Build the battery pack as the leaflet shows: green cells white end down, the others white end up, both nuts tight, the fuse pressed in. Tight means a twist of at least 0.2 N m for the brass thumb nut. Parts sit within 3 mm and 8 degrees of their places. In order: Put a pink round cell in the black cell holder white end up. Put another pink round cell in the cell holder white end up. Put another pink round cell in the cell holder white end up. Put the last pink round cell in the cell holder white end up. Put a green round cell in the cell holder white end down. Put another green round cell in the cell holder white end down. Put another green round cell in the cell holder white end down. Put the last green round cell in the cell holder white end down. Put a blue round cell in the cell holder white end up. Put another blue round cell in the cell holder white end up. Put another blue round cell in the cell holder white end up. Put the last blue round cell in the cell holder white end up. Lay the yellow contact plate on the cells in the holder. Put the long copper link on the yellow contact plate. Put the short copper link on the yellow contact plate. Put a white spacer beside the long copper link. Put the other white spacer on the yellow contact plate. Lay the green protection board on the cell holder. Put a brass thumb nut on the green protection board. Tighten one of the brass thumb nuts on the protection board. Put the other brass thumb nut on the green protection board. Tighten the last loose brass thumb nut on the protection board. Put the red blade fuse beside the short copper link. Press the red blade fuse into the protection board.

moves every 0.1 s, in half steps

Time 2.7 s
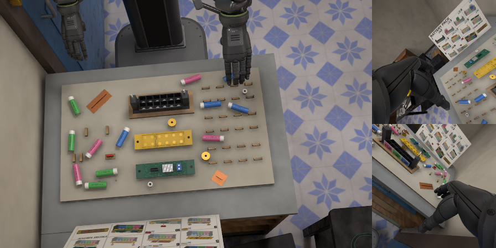C571 R403808427500600500508500400081t513490603i518589604m503590605r489590602l476588586e376777520 L510750378500600500492500600080t513510603i518411604m503410605r489410602l476412586e561721453

R498500502 L498498502
Lm500501500
Li498500500m500516499r500509501l500502501
Li496500500m500537488r500536496l502520506
Li496500500m501547468r502554473l505545497
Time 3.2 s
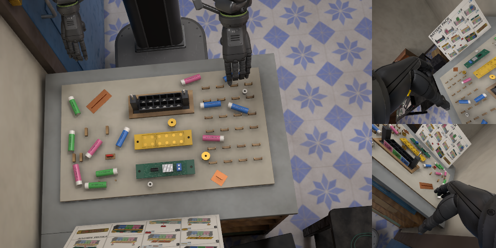C571 R402808427500600500508500400081t513490603i518589604m503590605r489590602l476588586e376777520 L510750378500600500492500600073t513510603i515411604m503437600r489433602l477424590e561721453

Li497500500m502536463r502545457l506552473
Lm501516473r502521461l504534460
Lm501504488
Lm500502494l500500488
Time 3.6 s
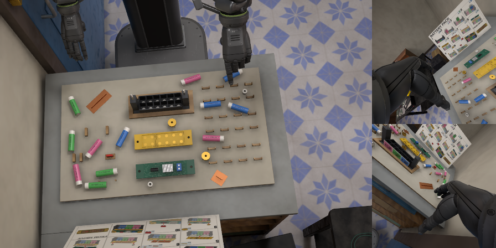C571 R402808427500600500508500400081t513490603i518589604m503590605r489590602l476588586e376777520 L510750378500600500492500600061t513511603i513411604m505463566r491467559l482468553e561721453

Lm500501496r500500498l501500498
Rm500499500 Lm500500497r500500498l501500498
Ri498500500m500484499r500491501l500498501
Ri496500500m500463488r500464495l502480506
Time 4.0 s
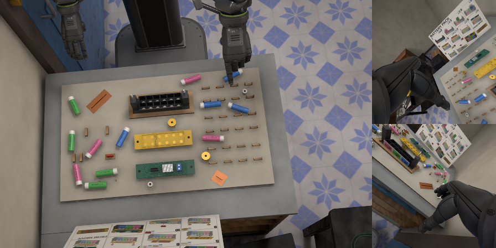C571 R402808427500600500508500400081t513490603i517589604m503580605r489585603l476586587e376777520 L510750378500600500492500600061t513511603i513411604m505463563r491467557l483468551e561721453

Ri496500500m501453468r502446473l505455497 Lr500500499l500500499
Ri497500500m502464463r502456456l506448473
Rm502483472l504466460
Rm501496488
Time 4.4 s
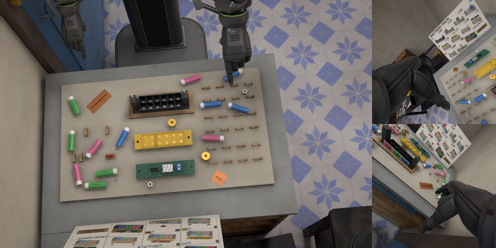C571 R402808427500600500508500400061t513490603i513589604m505537569r491533564l482532565e376777520 L510750378500600500492500600061t513511603i513411604m505463562r492467556l482468550e561721453

Rm500499494l500500488
Rm500500496r500501495l500501495
R501496494t500506501i500495501e490504488 L495508505498500500500t500494501i500505501
R501490482498498500500t500511501i500489501e473510468 L488522508t500489501i500511501e502496502
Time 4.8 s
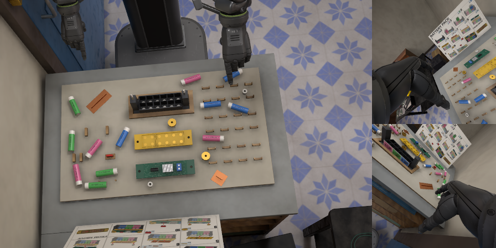C571 R403808426500600500508500400059t513491604i513588604m505537563r491534556l482533550e376777519 L510750378500600500492500600059t513509604i513412604m505463562r492467556l482468550e561722453

R503480462496494499500t500512501i500488501e468520445 L476546510494500499500t500488501i500512501e504494503
R505472442494492499500t500513500i500487500e474528424 L465570512488500498500t500487500i500513500e500502502
R496500501500500500500t500512500i500487500 L498492500500500500500t500488500i500513500e500500500
Rt500513500i500487500 Lt500487500i500513500
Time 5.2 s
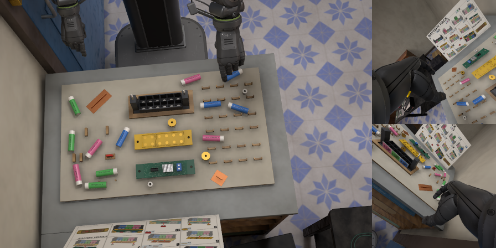C571 R403807425500600500509500400035t513506605i513571605m505537562r491534555l482533550e374778516 L507757379501600497492503600035t513494604i513429605m505463562r492467556l482468550e561721454

Rt500513500i500488500 Lt500487500i500512500
R498500502t500511500i500495500 Lt500489500i500505500
Ri500495500 Li500505500
Rt500502500 Lt500498500
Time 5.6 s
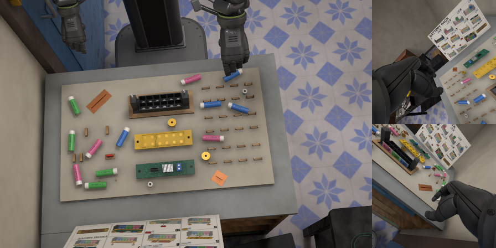C571 R403807424500600500509500400016t513520605i513560605m505537562r491534555l482533550e374779516 L509753378500600499492501600016t513480605i513440605m505463562r492467556l482468550e561721454

Rt500501499i500496499 Lt500499500i500503500
Rt500499500i499500500 Lt500501500i499500500 B500501500
Rt500507499i500493499 Lt500492498i500508498r500499499l500499499 B501506499
Rt501519495i502482495m500500498r500500498l501500498 Lt500499500i499500500r500499500l500499500 B502515499
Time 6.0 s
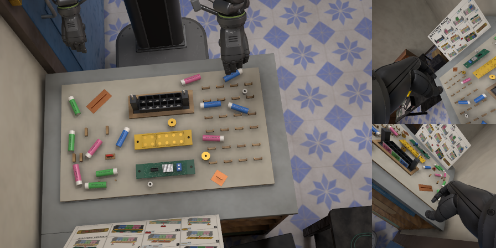C571 R403808424500600500509500400014t513521604i513558605m505537562r491534555l482533550e375779516 L509753378500600499492501600013t513479604i513442605m505463562r492467556l482468550e562721454

Rt500499500i500501500m500500499r500499500l501500500 Lt500493499i501506499m500500499r500500499 B504524500
Rt499494501i499506501m500500501r500500501l500500501 Lt500503501i500497501m500501500r500500501 B506532500
Lm500500501r500501500 B507540499
Rt500496501m500500501 Lm500500501r500499500 B507547499
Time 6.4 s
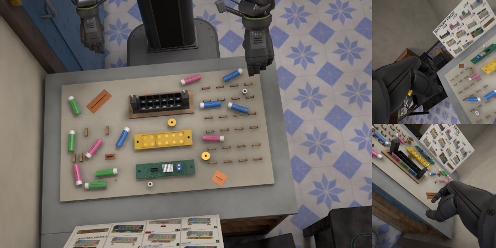C571 R417807423500600500508500400012t512522604i513556605m505537562r491534556l482533550e389779515 L522753377500600499492501600011t513477604i513443605m505464562r492466556l482467550e576721452

Lr500500499 B508552499
B509556499
B510558499
B510560499
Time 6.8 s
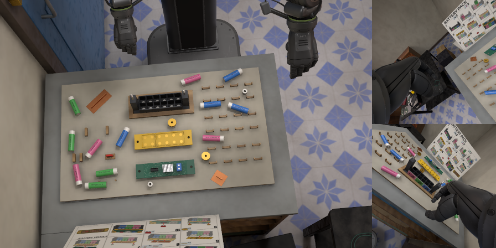C571 R442807421500600499508500400013t513521604i513557605m505537563r491534556l482533550e413779513 L547753375500600499493501600013t513479605i513442605m505464563r492466555l482467550e600721450

Lr500500501 B510560499
B509558499
B509555499
B508551499
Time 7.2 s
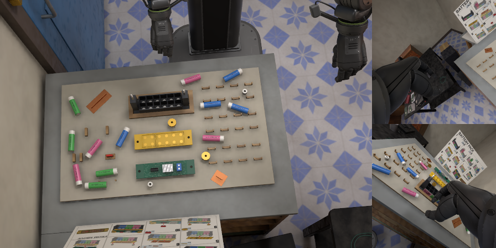C571 R471807419500600500508500400013t513521604i513557605m505537563r491534556l482533550e439779511 L576753372500600499493501600013t513479605i513442605m505464563r492466556l482467550e626721447

B507545499
B506538499
B505530499
B504522500
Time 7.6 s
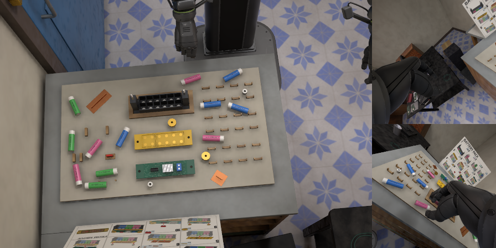C571 R486807418499600500507500400013t513521604i513557605m505537563r491534556l482533550e456778510 L592753370500600499493501600013t513479605i513442605m505464563r492466556l482467550e643721445

B502513500
hold
hold
hold
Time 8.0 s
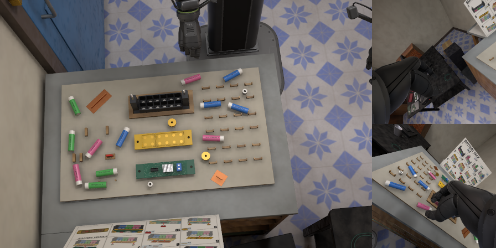C571 R488807418500600500507500400013t513521604i513557605m505537563r491534556l482533550e460778510 L593753370500600499493501600013t513479605i513442605m505464563r492466556l482467550e647721445

hold
hold
R495506493501498496500
R487516485502494492500
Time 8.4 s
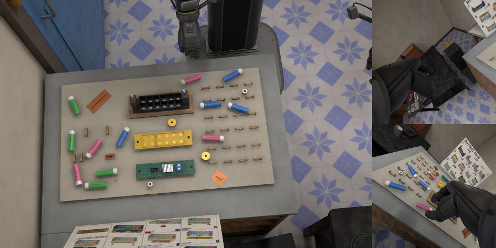C571 R488808417501600500508500400013t513521604i513557605m505537563r491534556l482533550e460779509 L593753370500600499493501600013t513479605i513442605m505464563r492466556l482467550e647721445

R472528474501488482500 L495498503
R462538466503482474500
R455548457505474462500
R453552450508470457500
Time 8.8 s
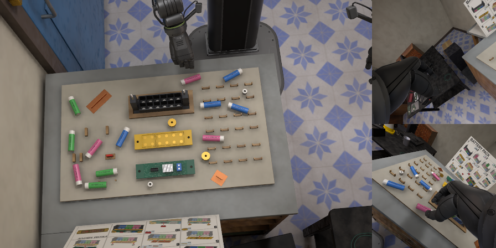C571 R484814412513599503518500402013t513521604i513557605m505537563r491534556l482533550e449778504 L593753370500600499493501600013t513479605i513442605m505464563r492466556l482467550e647721445

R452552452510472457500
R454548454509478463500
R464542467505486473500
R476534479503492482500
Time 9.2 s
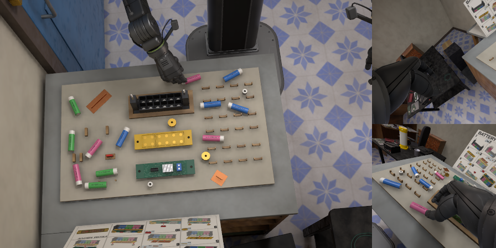C571 R477823404534593512532500405013t513521604i513557605m505537563r491534556l482533550e435774493 L593753370500600499493501600013t513479605i513442605m505464563r492466556l482467550e647721445

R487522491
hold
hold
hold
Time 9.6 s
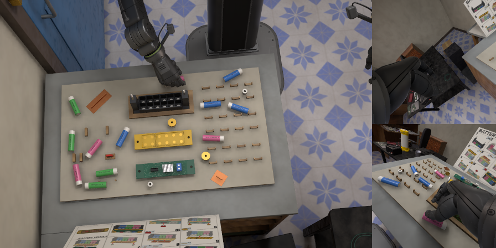C571 R476825404536592513533500406013t513521604i513557605m505537563r491534556l482533550e433774491 L593753370500600499493501600013t513479605i513442605m505464563r492466556l482467550e647721445

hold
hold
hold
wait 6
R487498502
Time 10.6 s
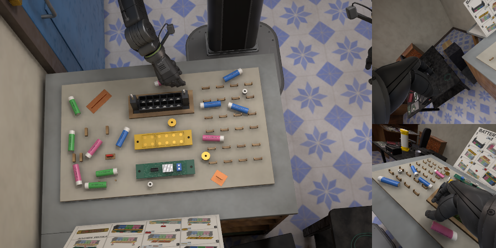C571 R476825404536592513533500406013t513521604i513557605m505537563r491534556l482533550e433774491 L593753370500600499493501600013t513479605i513442605m505464563r492466556l482467550e647721445

R471494501
R445490498 L500498502
R423488497500498500500
R409490495
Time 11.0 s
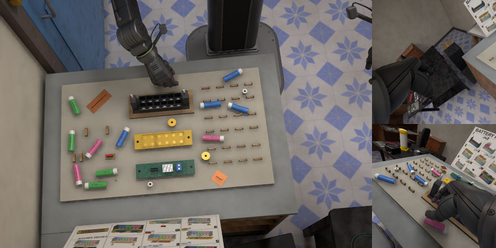C571 R469824403536592513533500406013t513521604i513557605m505537563r491534556l482533550e429771490 L593753370500600499493501600013t513479605i513442605m505464563r492466556l482467550e647721445

R409494497
R429502497
R453510499
R478512500
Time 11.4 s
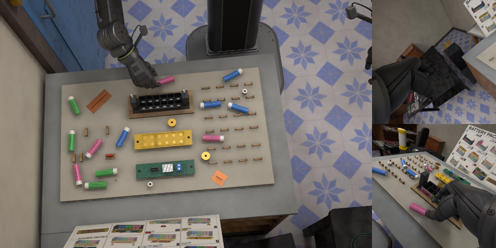C571 R456824402536592513534500406013t513521604i513557605m505537563r491534556l482533550e424767489 L592753370500600499493501600013t513479605i513442605m505464563r492466556l482467550e647721445

hold
R498502502
hold
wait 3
R501498504
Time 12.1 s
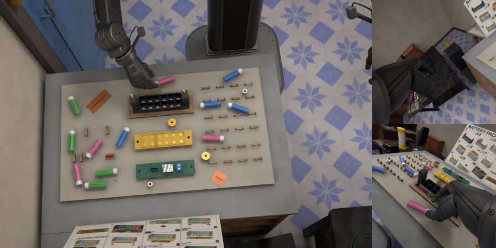C571 R455825402536592513534500406013t513521604i513557605m505537563r491534556l482533550e424767489 L593753370500600499493501600013t513479605i513442605m505464563r492466556l482467550e647721445

hold
hold
R500498502
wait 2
R500510500
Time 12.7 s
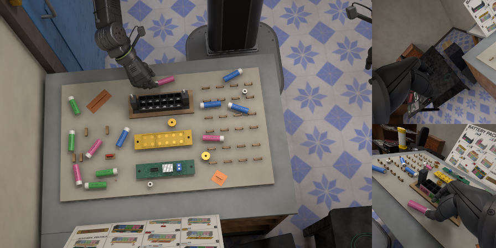C571 R455825402536592513534500406013t513521604i513557605m505537563r491534556l482533550e424767489 L593753370500600499493501600013t513479605i513442605m505464563r492466556l482467550e647721445

R502522500
R502534500500502500500
R500540502
R500538502
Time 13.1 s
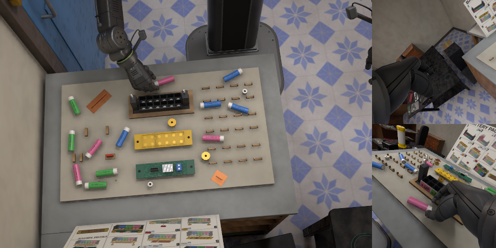C571 R455830402536592513533500406013t513521604i513557605m505537563r491534556l482533550e426769489 L593753370500600499493501600013t513479605i513442605m505464563r492466556l482467550e647721445

R502530502
hold
hold
R500502502
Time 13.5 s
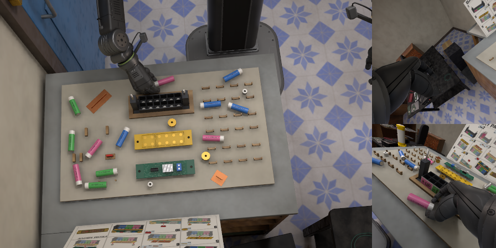C571 R455834402536592513533500406013t513521604i513557605m505537563r491534556l482533550e427770488 L593753370500600499493501600013t513479605i513442605m505464563r492466556l482467550e647721445

hold
hold
hold
Rt500505500i500496500
hold
